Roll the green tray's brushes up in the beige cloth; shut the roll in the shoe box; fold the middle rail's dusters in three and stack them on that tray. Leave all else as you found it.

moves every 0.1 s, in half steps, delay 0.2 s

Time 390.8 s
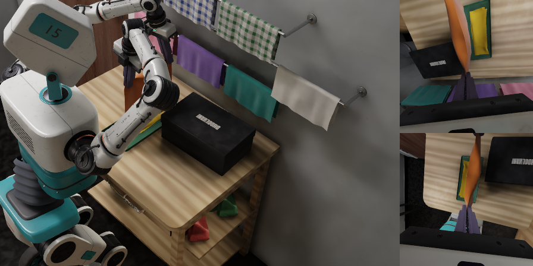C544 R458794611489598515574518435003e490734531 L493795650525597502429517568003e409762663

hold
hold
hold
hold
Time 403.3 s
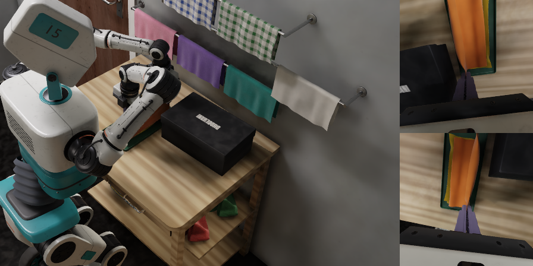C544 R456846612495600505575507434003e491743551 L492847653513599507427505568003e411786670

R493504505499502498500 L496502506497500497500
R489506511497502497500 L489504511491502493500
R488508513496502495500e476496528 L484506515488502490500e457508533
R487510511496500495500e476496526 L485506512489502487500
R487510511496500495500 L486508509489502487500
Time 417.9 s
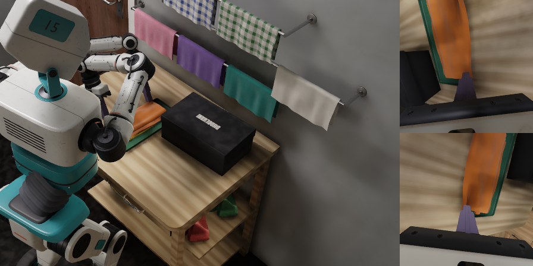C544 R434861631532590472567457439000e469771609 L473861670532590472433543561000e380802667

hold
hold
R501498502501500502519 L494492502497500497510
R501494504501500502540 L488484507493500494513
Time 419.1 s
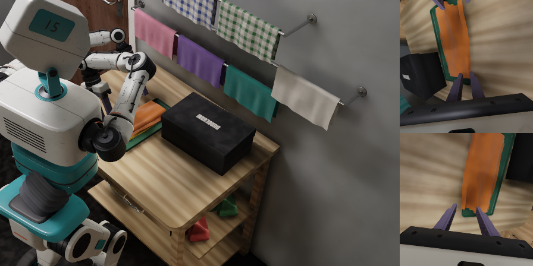C544 R434861631531591472568458439060e469772609 L465856672543581461440558555025e366806671

R504514494 L471498496489500487500
R506508493 L467498493487500488503
R508504493e505492496 L467498493487500488500
R510502492 L467498491486500486500
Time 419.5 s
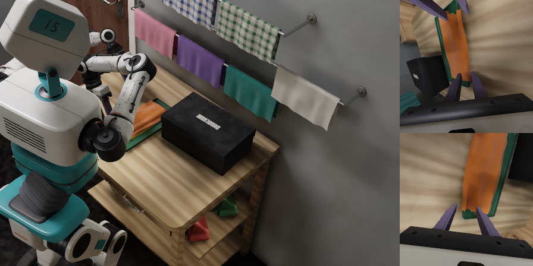C544 R435864630531591472568458439060e470773609 L459855671550574455446568549031e356811672

R510498492 L464498490486500486500
R508500493 L464500490486500486500
R505500496 L478500493
hold
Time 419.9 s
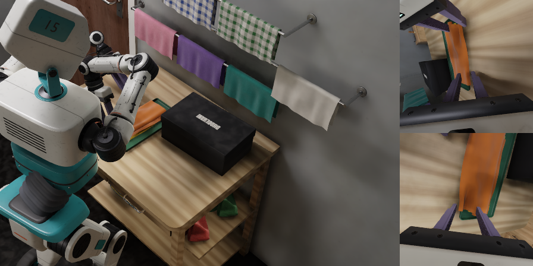C544 R437864629531591472568458439060e472771608 L451855669558563448453578542031e345817671

hold
L500500500
R498498501 L500500500
R496490501 L506500500500490506500
R496480501 L513498500499480513500e493482505
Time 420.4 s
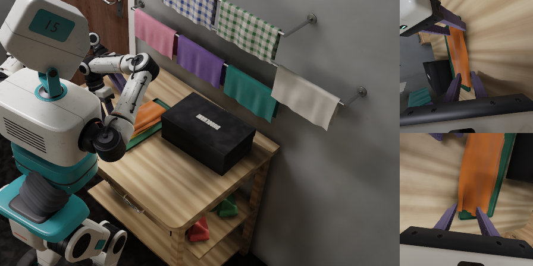C544 R438864629531591472568458439060e472771608 L450855669558562447454579541031e344817671

R495474504 L513498500498476518500
R496476506500498500500 L513498501501474519500
R500484504499488503500 L513500501501474519500
R501490504498476507497 L513498501500474517500
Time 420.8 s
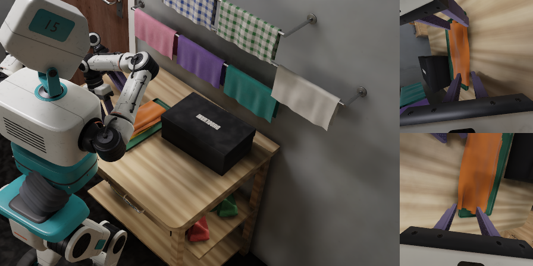C544 R437859629531591472568458439060e472769607 L453855669559568455441573533031e343813672

R502494506499470509500 L513500500498476518500
R502496506502468510500 L513500500498476518500
R501496504502468510500 L513500500500476517500
R501496504499470509500 L513500500500474517503
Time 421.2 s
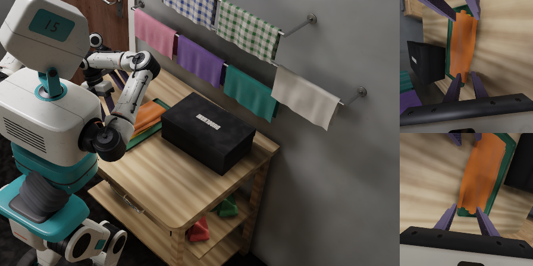C544 R437857630531592477580462453060e475768606 L456854669556575466426564520031e345809673

R503496503499470509496 L513500501500474517500
R501498504499470509494e515494490 L511500500498476518500e527470503
R501498504499468509500 L511502500498476518500
R501498504499470509500 L511502500501474519500
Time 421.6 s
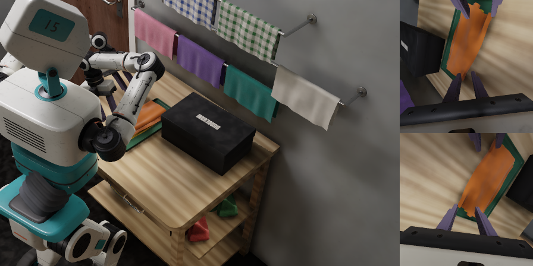C544 R437857631528595484591468473051e478767604 L458854669552582476416554505031e350804674

R501498504499470509500 L512502498501474519500
R501500504499470509496 L513502500500476517500
R500500504499470509500 L509504501500476517500
R501500504501470508500 L509504501500474517500
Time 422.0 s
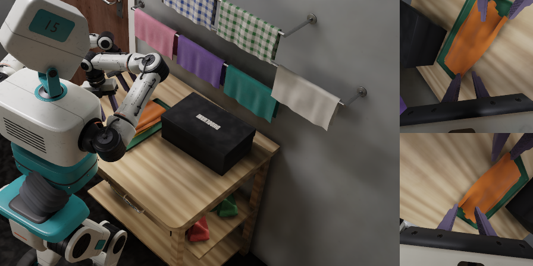C544 R437856632525596490597474496047e483768602 L461855669543589485410542488034e358799674

R501502504502468510500 L510504498498474518500
R501504504500468511497 L512504498498476518500
R500504504499470509500e518502491 L510506498501476519500
R499504503499470509500 L509506496501476519500
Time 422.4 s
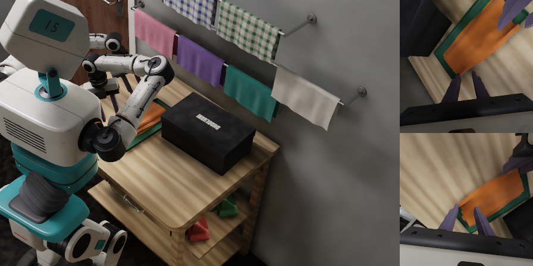C544 R438856633520598496596482519044e488769600 L463856669534594491409530470034e366796672

R501504502499470509500 L509506496500476517500
R501504504499470509496 L510508498500476517500
R500506504499470509500 L510506498500474517500
R499506503502470510500 L509506496500474517500
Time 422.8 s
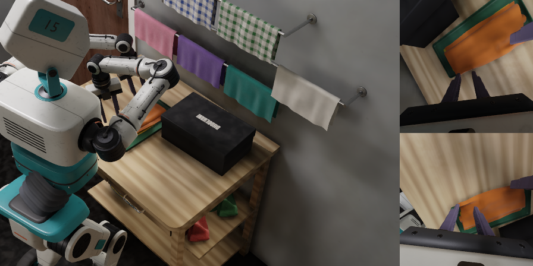C544 R438857633514599498591488541040e492771598 L465857668522598496413517453034e377793669

R500506500502470510500 L509506496500476517500
R501506502499470509496 L509508496499476520503
R499508503499470509500 L507508497499476520500
R501508502499472509500 L507506497500476517500
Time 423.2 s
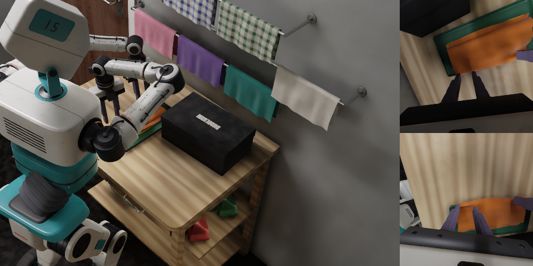C544 R438859634506600501579494560036e497774596 L467859668509600498422506437034e388792663

R500504500500482504500 L506502498
R501500502501494502500 L502502499501496502500
R498500501
L500500500
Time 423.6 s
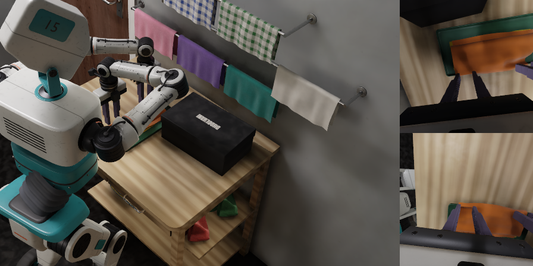C544 R438860634501600501568498573036e499777595 L469860667499600498431498428037e395792658

hold
hold
hold
R500502500 L500502500
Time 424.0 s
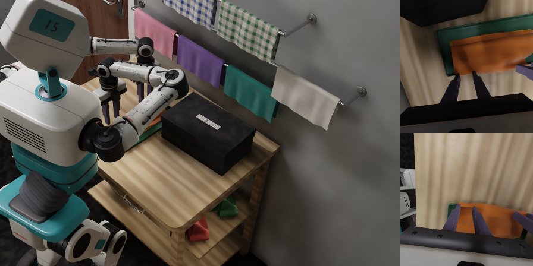C544 R437860634501600501568498573036e499777595 L468860667499600498431498428037e394792658

R500506500 L502508499
R500512500e498498501 L502512499
R502512499 L502512499e503500497
R502510499 L500512500501498502500
R500512500 L500512500
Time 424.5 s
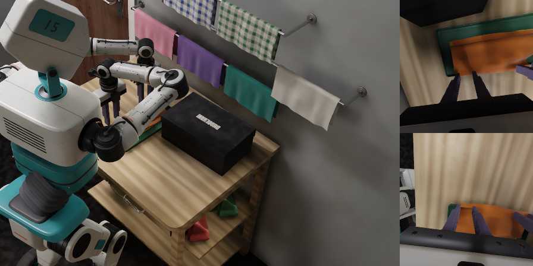C544 R438862634501600501569498573036e499776595 L469861667499600498431498428037e395792658

R500514500 L500514500
R502512499 L501512502
R502508499 L503508501
hold
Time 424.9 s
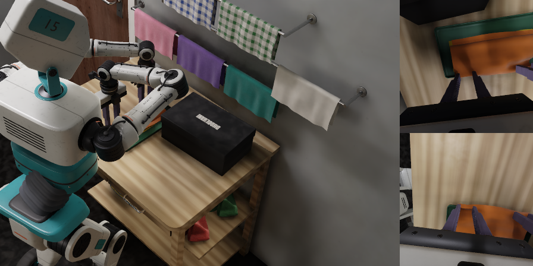C544 R438864634501600501569498573036e499778595 L469864667498600498432498427037e396793658

R500500500 L500500500500500500497
hold
hold
L500500500500500500509
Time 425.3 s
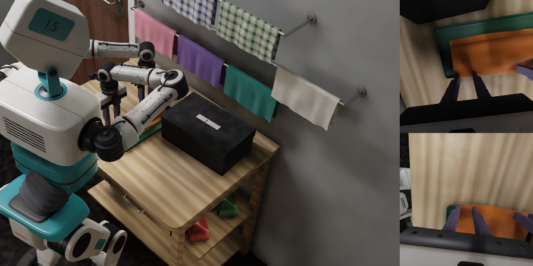C544 R438865634501600501569498573036e499778595 L469864667499600499432498427037e396793658

hold
hold
hold
R501502502 L500502500500500500497
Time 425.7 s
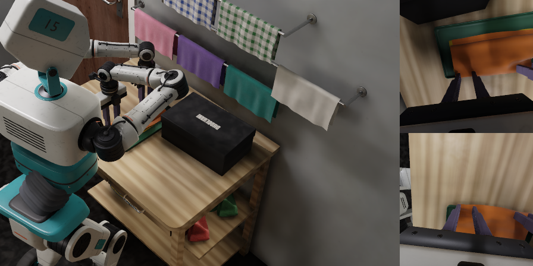C544 R438864634501600501569498573036e499778595 L469864667499600499432498427035e396793658

R501504502 L500504500
R500504500
R500506500 L499506498
hold
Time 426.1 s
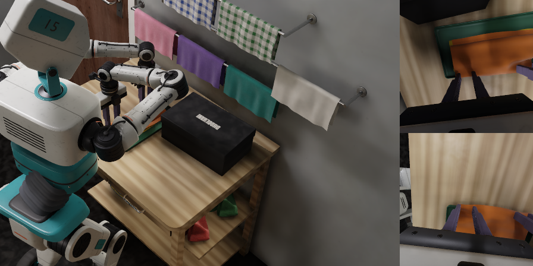C544 R438865634501600501569498573036e499778595 L469864667499600499432499427033e395793658

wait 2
R500504500
hold
R503504501500500500494 L499504498498500501496
R503506503
R503504503500500500490 L497506497498500501490
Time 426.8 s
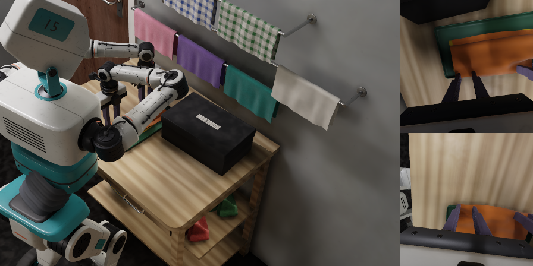C544 R438865634501600501568499573036e499778595 L469865667499600499432499427033e395794658

R504504505 L496506495
R504506505500500500493 L496506495500500500490
R503504503 L495506498500500500496
R505504502501500497496 L495506498499500503490
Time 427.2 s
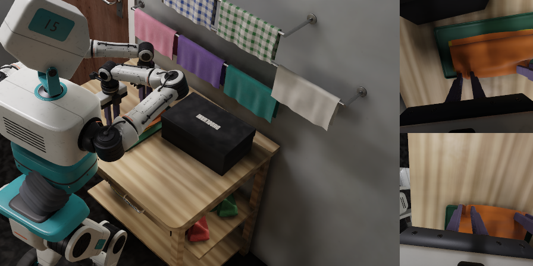C544 R438865635501600501568499573019e499778595 L469865667500600499432499427023e394794658

R506504504 L496506495
R505506502500500500495 L496506495498502501490
R505506502 L495506498500502500496
R504506505500500500497 L495506498498500501493
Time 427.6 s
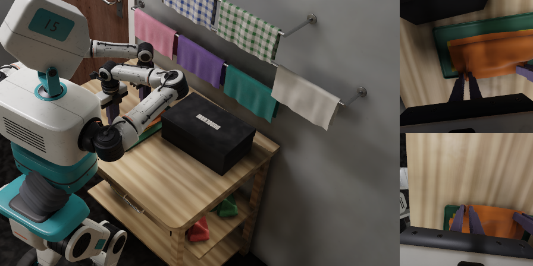C544 R439865636501600501568498573010e499778595 L468865666499600499432499427013e394794659

R504504505 L497506497
R503506503500500500495 L497506497
R506506504 L496506495501500502500
L497508497501500502495
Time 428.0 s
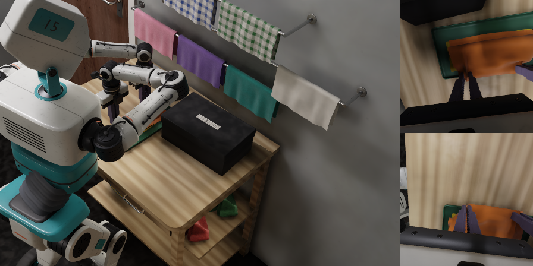C544 R439865636501600501568498573002e499778595 L467865666499600499432499427004e393794659

hold
L497506499
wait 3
R502498499499500498500 L500500500497500499500
R504490499 L499492498
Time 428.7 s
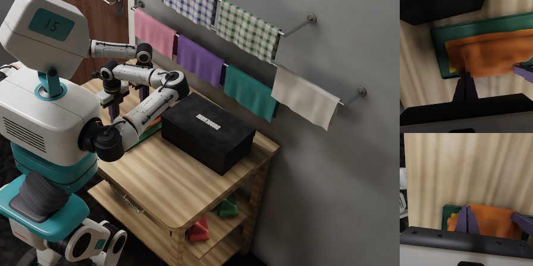C544 R440865637501600501568498573002e500779595 L467865665499600499432499427002e393794659

R501482497 L501482497497500499500
R502476495 L503474497499500498500
R506470493 L507470495497500497500
R507466491 L508468493496500495500
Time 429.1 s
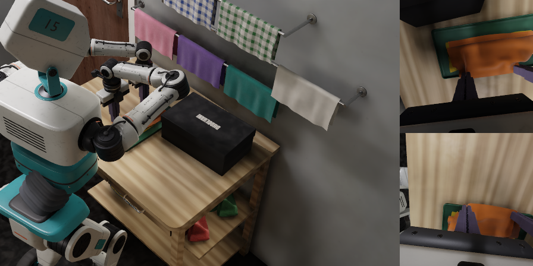C544 R440861636502600501568498573002e500777594 L467861665500600498432499427002e392792660

R510464488 L510466488496500495500
R513464484 L513464484494500496500
R516466481 L519464482493500494500
R518468480 L521468481493500494500
